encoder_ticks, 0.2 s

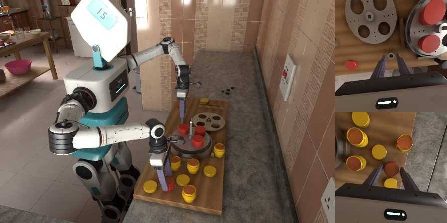R joints 115 63 -120 110 -89 72 -136, 468 -320 73, 17 1 -99, 2 -100 0, 66. L joints 112 37 -110 106 -75 80 -114, 437 153 111, 0 1 -100, 2 -100 -1, 37. Torso joints 384. Base. Camera 652 -1007 832, -22 83 -51, 97 24 -1
3354,2764,678,3299,1035,2862,498,66,3324,2464,799,3252,1200,2957,751,37,384,0,0,2048

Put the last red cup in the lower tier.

3344,2766,676,3302,1025,2852,502,66,3324,2464,799,3252,1200,2957,751,37,384,0,0,2048
